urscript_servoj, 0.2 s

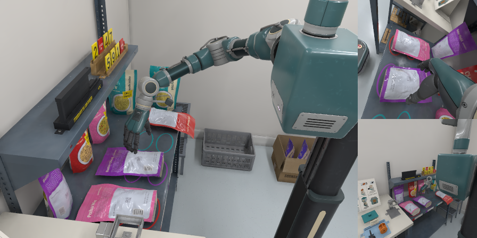R joints 49 54 -73 87 87 -50 -44, 505 -217 154, -7 -16 -99, 39 91 -17, 94, tips 15 -8 124, 21 101 125, 4 101 126, -13 102 122, -27 98 105. Torso joints 791. Base. Camera 315 654 850, 5 -83 -55, -99 -9 5
servoj([0.8547, 0.9486, -1.2809, 1.5112, 1.5149, -0.8754, -0.7727])
rq_move(6)
set_thumb([0.015, -0.008, 0.124])
set_index([0.021, 0.101, 0.125])
set_middle([0.004, 0.101, 0.126])
set_ring([-0.013, 0.102, 0.122])
set_little([-0.027, 0.098, 0.105])
set_torso([0.791])
set_base([0.000, 0.000, 0.0000])

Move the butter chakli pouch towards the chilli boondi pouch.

servoj([0.8851, 0.8913, -1.2708, 1.4125, 1.6239, -1.0249, -1.1345])
set_thumb([0.015, -0.007, 0.125])
set_middle([0.004, 0.101, 0.125])
set_little([-0.028, 0.101, 0.104])
set_base([0.000, 0.000, 0.0001])
